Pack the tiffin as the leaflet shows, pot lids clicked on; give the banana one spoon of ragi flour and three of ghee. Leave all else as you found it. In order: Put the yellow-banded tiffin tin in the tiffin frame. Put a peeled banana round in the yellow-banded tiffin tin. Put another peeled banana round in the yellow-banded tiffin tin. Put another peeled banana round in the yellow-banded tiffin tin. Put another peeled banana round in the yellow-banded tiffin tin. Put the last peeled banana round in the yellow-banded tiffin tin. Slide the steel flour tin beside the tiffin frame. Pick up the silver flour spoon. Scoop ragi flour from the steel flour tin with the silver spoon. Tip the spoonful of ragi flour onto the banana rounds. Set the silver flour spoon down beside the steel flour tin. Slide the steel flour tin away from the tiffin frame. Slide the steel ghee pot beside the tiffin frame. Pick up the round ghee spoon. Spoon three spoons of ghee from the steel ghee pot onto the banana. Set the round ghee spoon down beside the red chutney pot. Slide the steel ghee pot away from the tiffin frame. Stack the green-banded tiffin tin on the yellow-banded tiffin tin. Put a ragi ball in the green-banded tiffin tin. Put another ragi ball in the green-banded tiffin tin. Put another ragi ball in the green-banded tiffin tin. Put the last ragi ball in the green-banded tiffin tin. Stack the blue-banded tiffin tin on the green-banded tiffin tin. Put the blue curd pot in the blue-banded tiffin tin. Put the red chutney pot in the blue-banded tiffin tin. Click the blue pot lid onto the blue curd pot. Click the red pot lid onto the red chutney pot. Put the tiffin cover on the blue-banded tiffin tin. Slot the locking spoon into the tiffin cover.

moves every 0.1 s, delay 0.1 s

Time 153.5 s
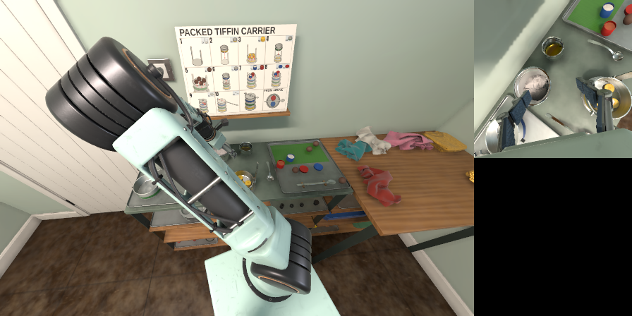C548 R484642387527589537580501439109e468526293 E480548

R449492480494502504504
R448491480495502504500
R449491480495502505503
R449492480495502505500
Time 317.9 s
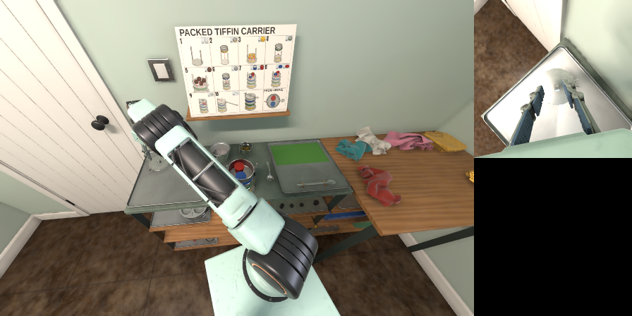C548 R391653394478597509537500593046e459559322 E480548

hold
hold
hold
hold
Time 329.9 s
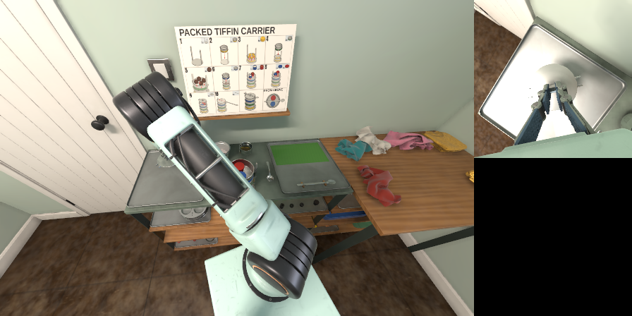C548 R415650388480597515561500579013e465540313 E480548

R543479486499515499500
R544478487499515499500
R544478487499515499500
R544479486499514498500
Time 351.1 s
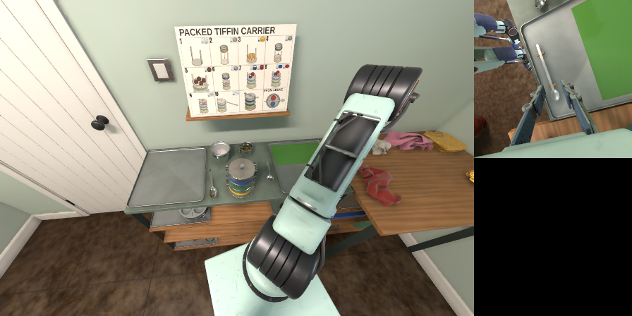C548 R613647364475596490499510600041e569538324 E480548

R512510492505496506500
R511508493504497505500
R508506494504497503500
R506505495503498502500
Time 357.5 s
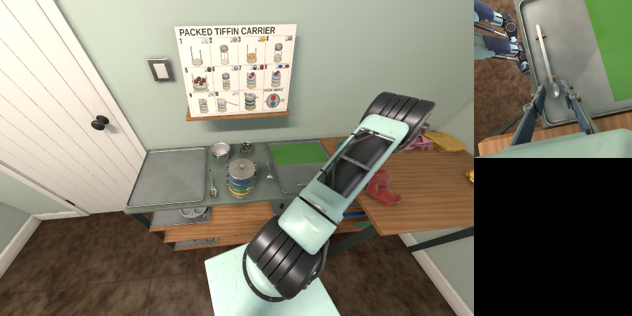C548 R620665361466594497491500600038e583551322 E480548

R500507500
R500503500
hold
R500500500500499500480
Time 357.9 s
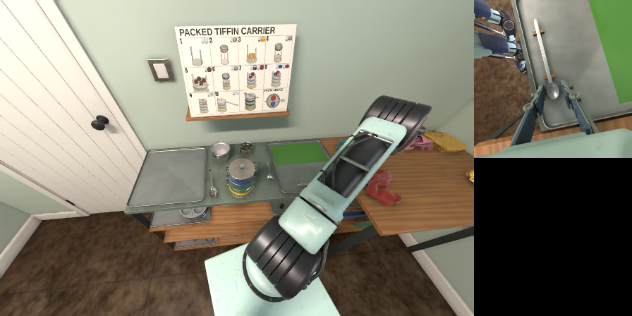C548 R621667361466594497491500600038e584553322 E480548

hold
R500500500500500500500
hold
hold
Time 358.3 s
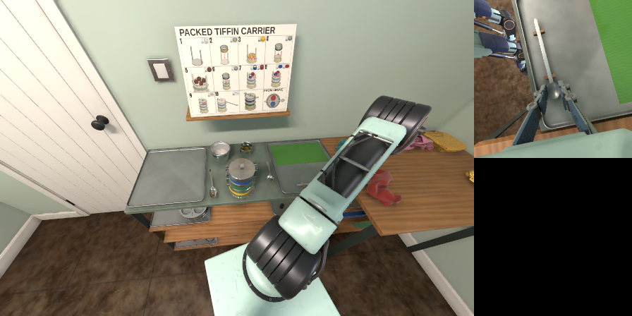C548 R621667361466594497490500600026e584553322 E480548

hold
R500498500
R498490500500500500490
R493480500
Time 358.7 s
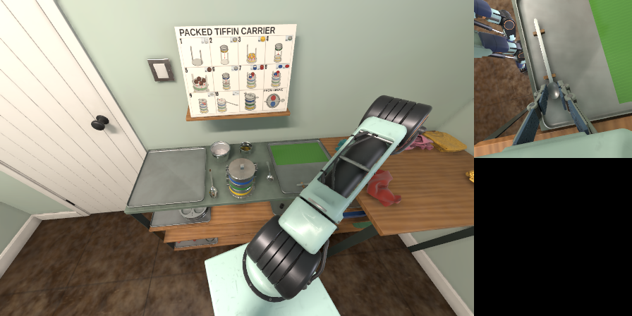C548 R620667361466594497490500600025e584553322 E480548

R480474501e482475499
R467471502
R461470503
R461471502
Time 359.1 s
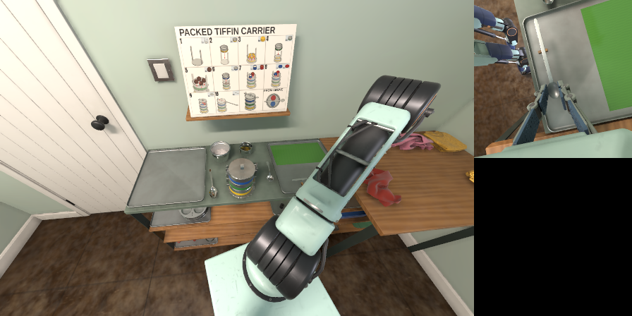C548 R610655362467594498491499600025e577542321 E480548

R461472502
R460471502
R460471502
R461472502
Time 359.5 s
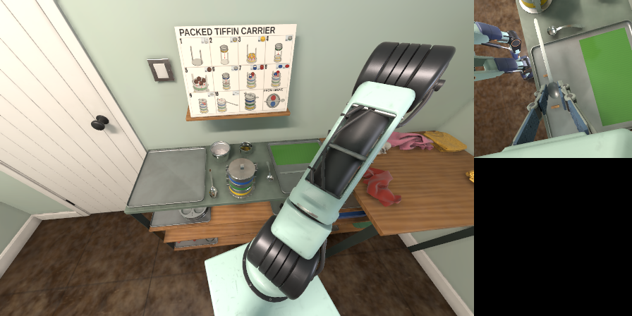C548 R593643362467594498490499600025e565529317 E480548

R463474502499499501500
R465477502
R472485501
R480493499
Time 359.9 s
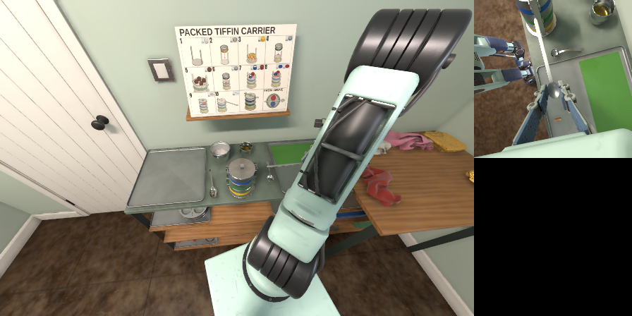C548 R577632363467594497490500599025e554519311 E480548

R489499499
R497500500
hold
hold
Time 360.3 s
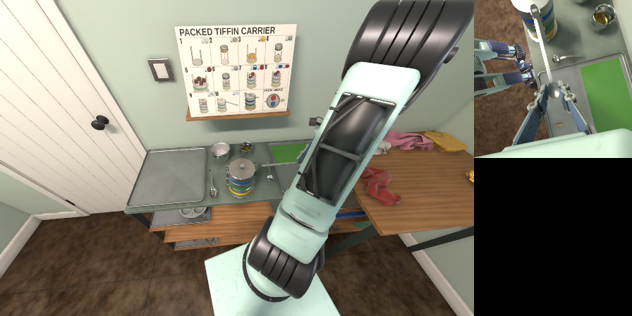C548 R573632363466594497490500599025e551517309 E480548

hold
hold
hold
hold
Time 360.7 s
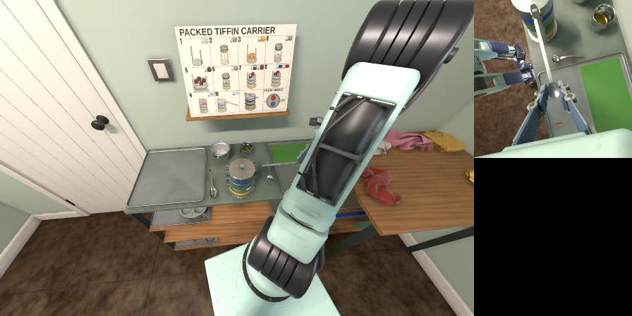C548 R573632363466594497490500599025e551517310 E480548

hold
hold
hold
hold
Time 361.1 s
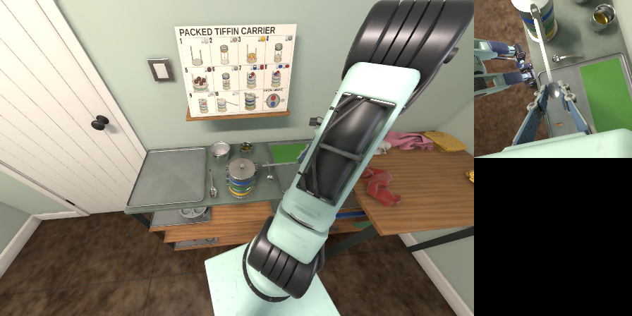C548 R573632363466594497490500599025e551517310 E480548

hold
hold
hold
hold
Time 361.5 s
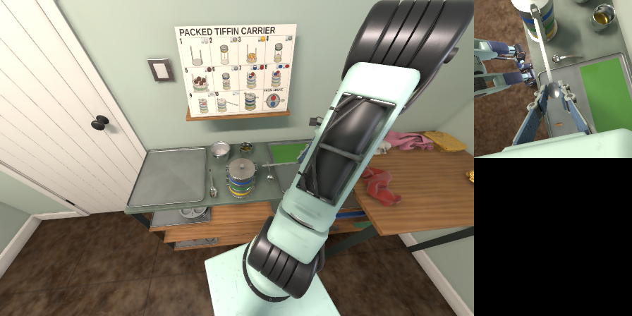C548 R573632363466594497490500599025e551517310 E480548

hold
hold
hold
hold
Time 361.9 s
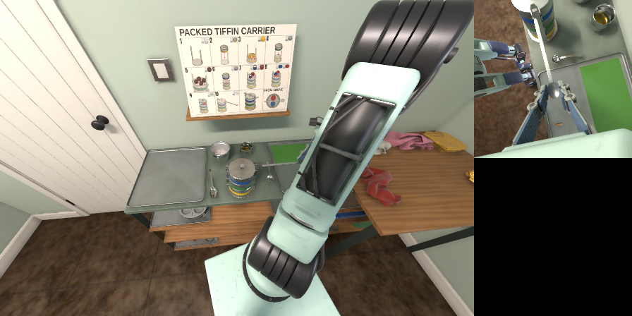C548 R573632363466594497490500599025e551517310 E480548

hold
hold
hold
hold
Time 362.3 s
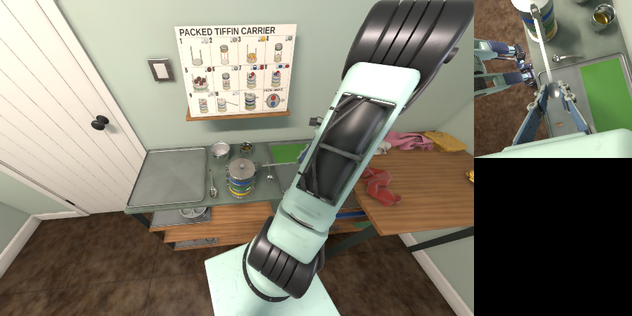C548 R573632363466594497490500599025e551517310 E480548

hold
hold
hold
hold
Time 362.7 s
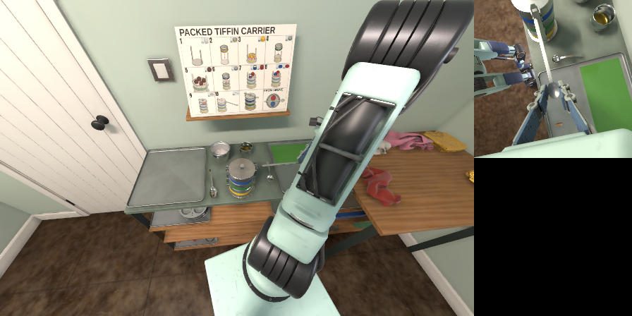C548 R573632363466594497490500599025e551517310 E480548

hold
hold
hold
hold
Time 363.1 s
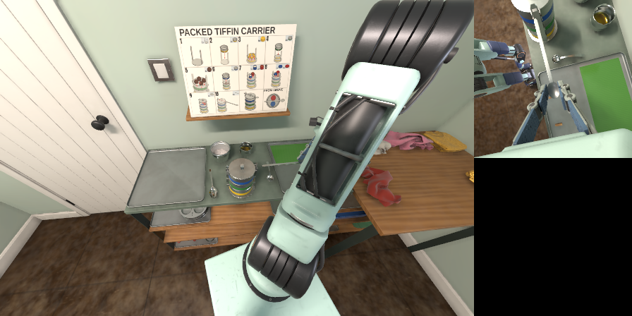C548 R573632363466594497490500599025e551517310 E480548

hold
hold
hold
hold
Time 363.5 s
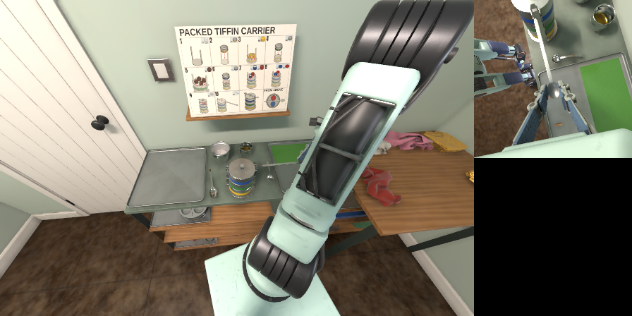C548 R573632363466594497490500599025e551517310 E480548

hold
hold
hold
hold
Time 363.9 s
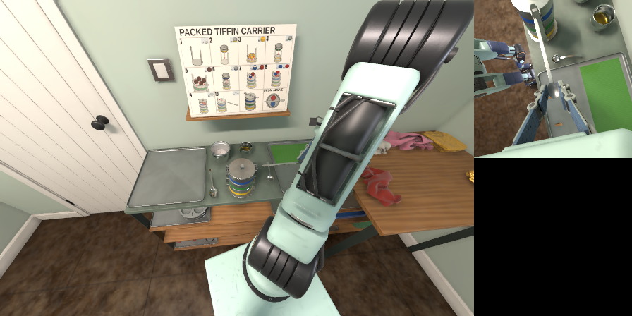C548 R573632363466594497490500599025e551517310 E480548

hold
hold
hold
hold
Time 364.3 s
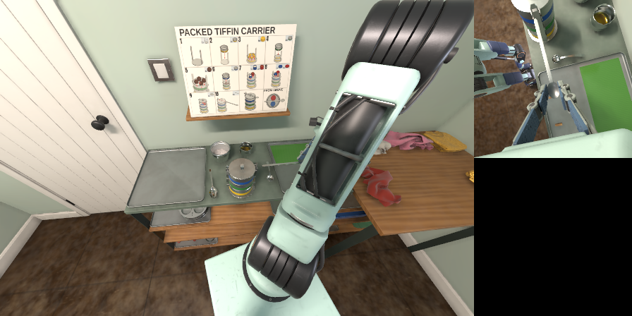C548 R573632363466594497490500599025e551517310 E480548

hold
hold
hold
hold
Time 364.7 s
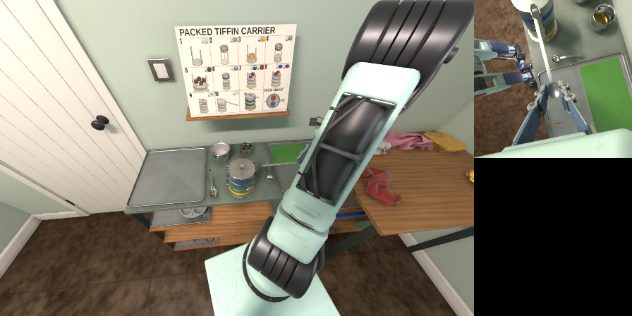C548 R573632363466594497490500599025e551517310 E480548

hold
hold
hold
hold
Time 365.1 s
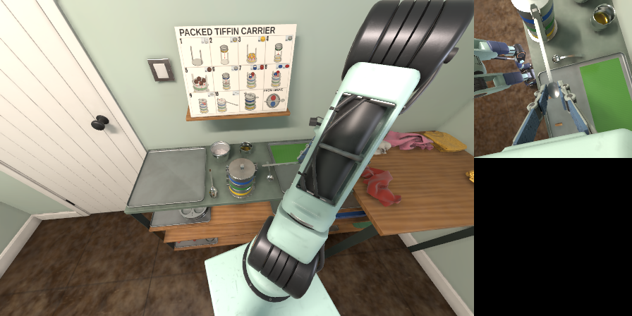C548 R573632363466594497490500599025e551517310 E480548

R496500500
R493500501500501500500
R492499501
R492499501
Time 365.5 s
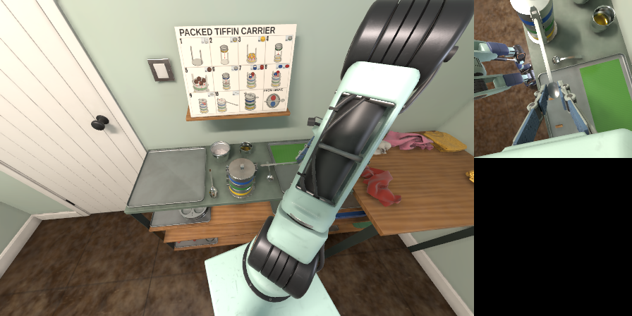C548 R571632363466594497490500600025e550517309 E480548

R492500500
R492500500
R492499500
R492499499
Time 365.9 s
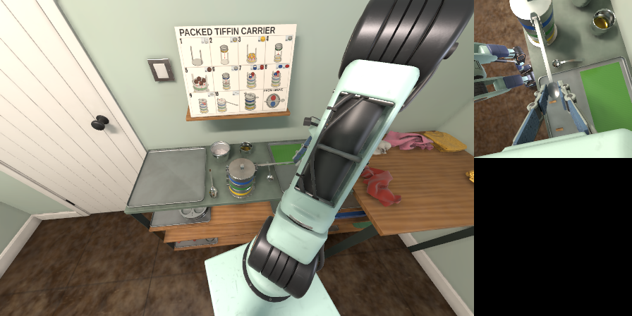C548 R568632363466594497491500600025e549516309 E480548

R493500499
R493500499
R496500500
hold
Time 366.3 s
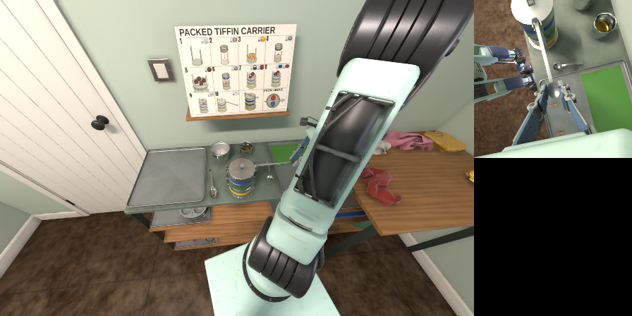C548 R565632363466594497490500600025e547515308 E480548

hold
R500500500
hold
hold
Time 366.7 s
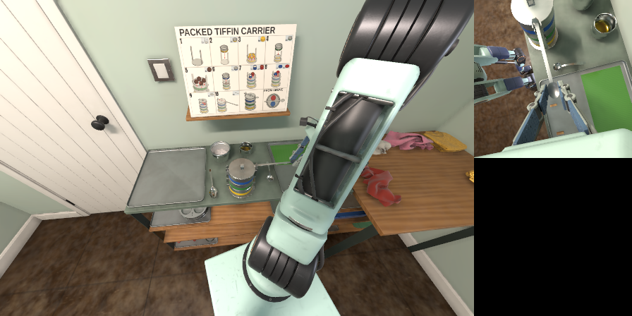C548 R565632363466594497490500600025e547515308 E480548

R494500499
R486500499
R480500498
R478500498
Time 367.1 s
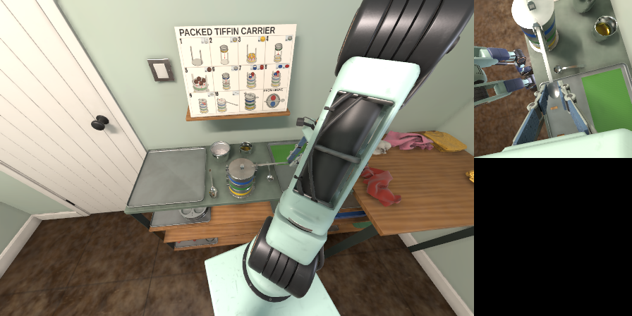C548 R561632363466594497490500600025e546514307 E480548

R479499498
R482499498
R482500498500501501500
R482500499
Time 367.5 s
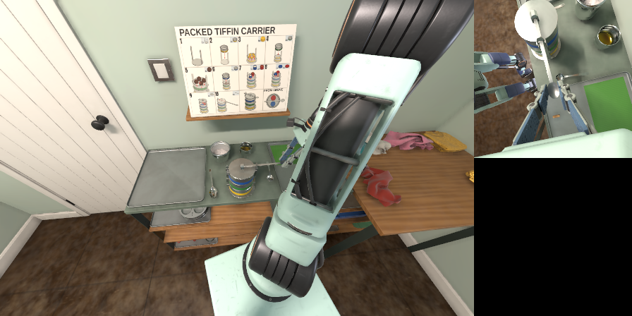C548 R552632361466594497491500600025e542512304 E480548

R480500499
R478500499
R477499498
R477499499
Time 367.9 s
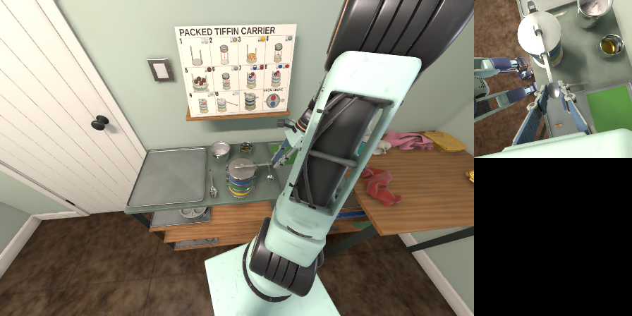C548 R543632361466594497491500600025e539510302 E480548

R479500499
R484500499
R486500500
R486500500
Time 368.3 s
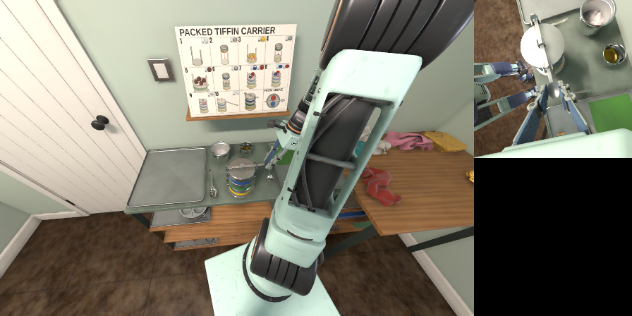C548 R535632360466594497491500600025e536509300 E480548

R486500500
R487499500
R491499500
hold
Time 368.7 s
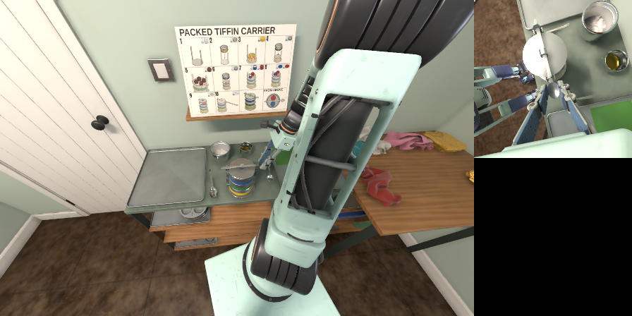C548 R529631359466594497491500600025e534508299 E480548

hold
hold
hold
hold
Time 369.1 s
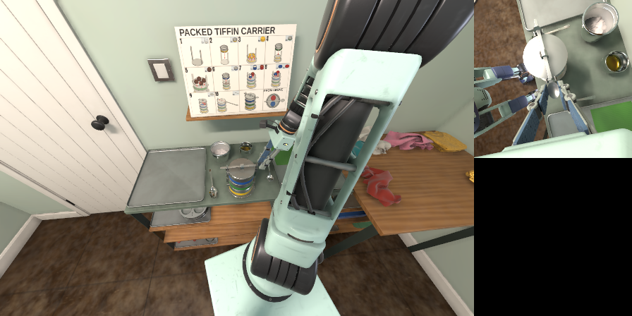C548 R529631359466594497491500600025e533508299 E480548

hold
hold
hold
hold
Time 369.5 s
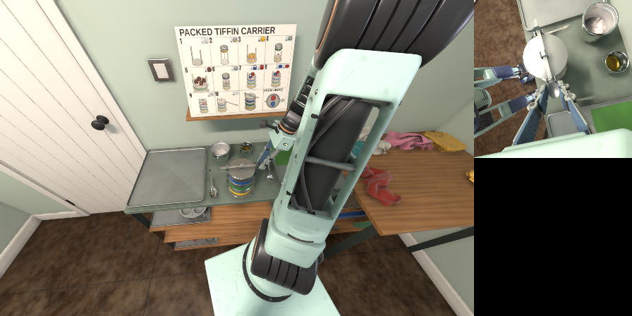C548 R529631359466594497491500600025e533508299 E480548

hold
hold
hold
hold
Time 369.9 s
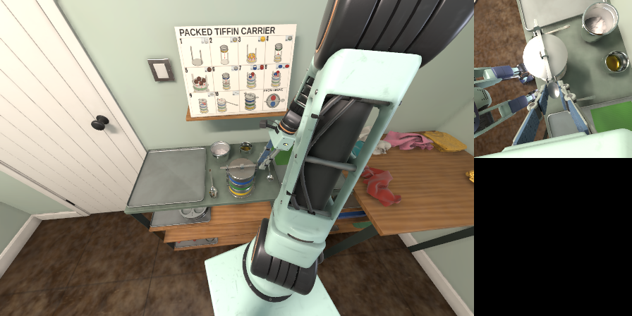C548 R529631359466594497491500600025e533508299 E480548

hold
hold
hold
hold
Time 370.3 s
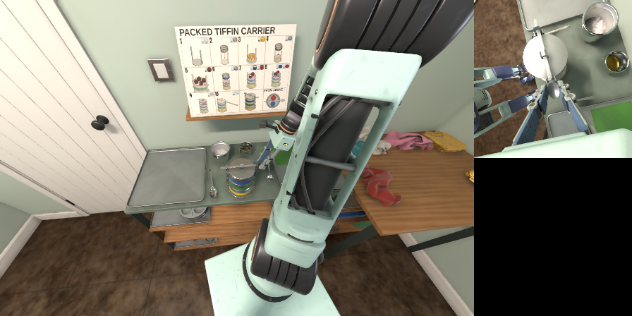C548 R529631359466594497491500600025e533508299 E480548

hold
hold
hold
hold
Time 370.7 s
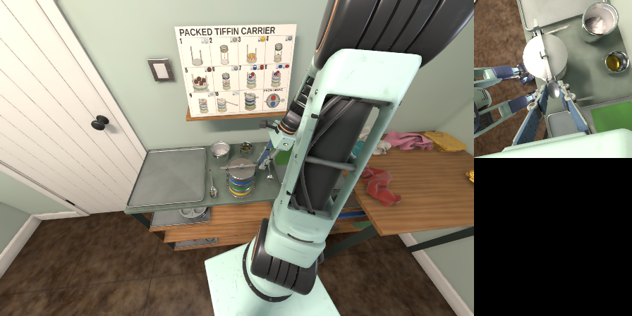C548 R529631359466594497491500600025e533508299 E480548

hold
hold
hold
hold
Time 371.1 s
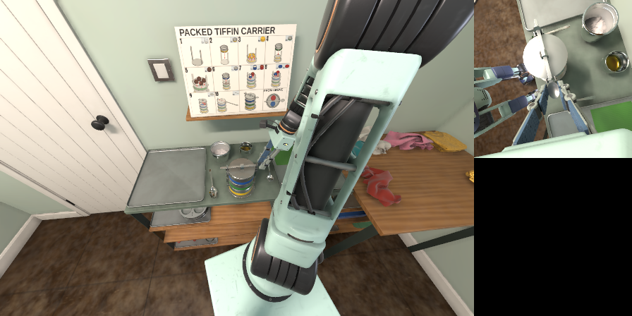C548 R529631359466594497491500600025e533508299 E480548

hold
hold
hold
hold
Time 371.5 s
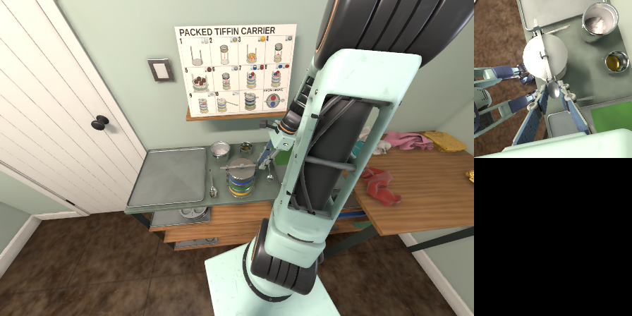C548 R529631359466594497491500600025e533508299 E480548

hold
hold
hold
hold
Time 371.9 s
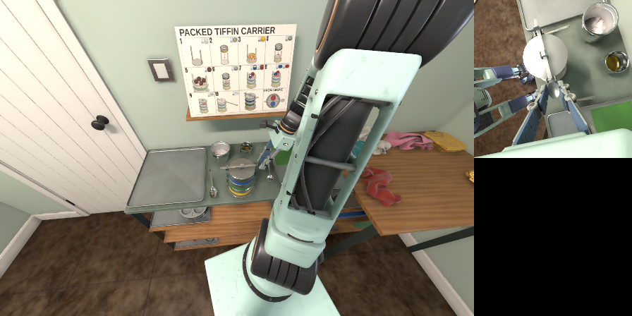C548 R529631359466594497491500600025e533508299 E480548

hold
R501500501500500500515
hold
hold
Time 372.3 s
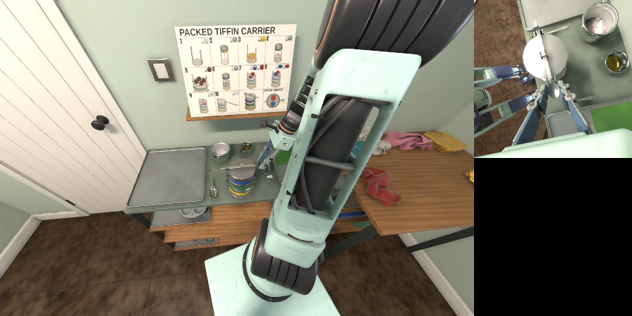C548 R529631359466594497491500600028e534508299 E480548

hold
hold
R500494500
R500484500500500500523
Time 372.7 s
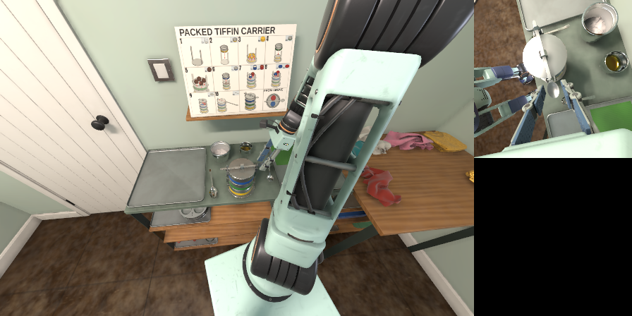C548 R529631359466594497491500600040e534508299 E480548

R506473498
R516465494500500500540
R524464492500500500540
R528465490500500500540
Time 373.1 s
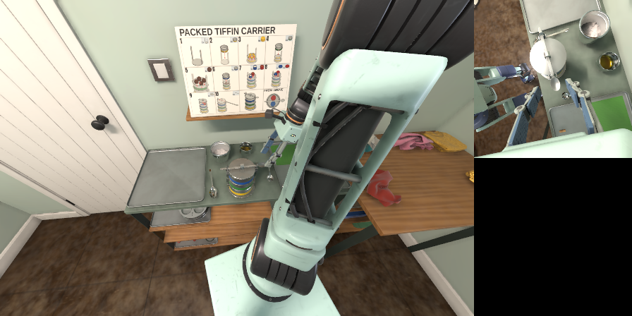C548 R533619358466594497491499600070e532506292 E480548

R525473491500500500533
R519480494
R511489496499500500500
hold
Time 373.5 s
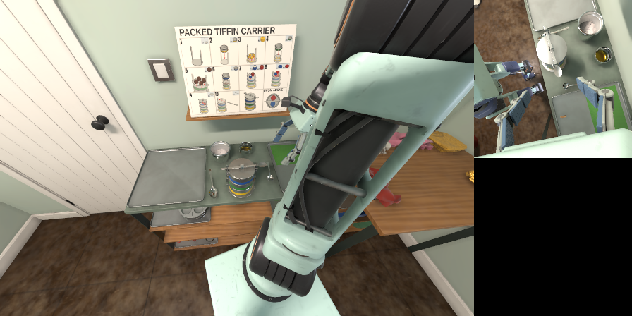C548 R543608355466594498491499600110e531504286 E480548

hold
hold
hold
hold
